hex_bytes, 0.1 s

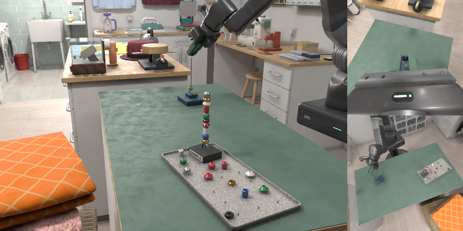R 73 196 1302, -43 71 56, 79 0 61, 17. Base. Camera 407, 0 34 94, 100 0 0

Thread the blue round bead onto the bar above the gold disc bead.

7EF7FD827800800800FFF800800800
